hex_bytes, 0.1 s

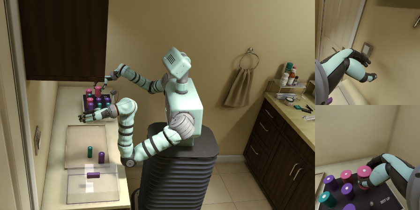R -245 1010 1704, -32 72 -62, -89 0 45, 34, tips 14 16 104, 17 63 105, 3 62 105. L -220 801 1106, -92 33 21, 26 11 96, 31, tips 13 -17 104, 18 -61 105, 4 -61 105. Base. Camera 2013, 8 53 84, 99 -14 0

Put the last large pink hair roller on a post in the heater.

7CD7FD82E800800800C1B8008008008008008008008008008008008008008008009CD800800800800800800800800800800800800
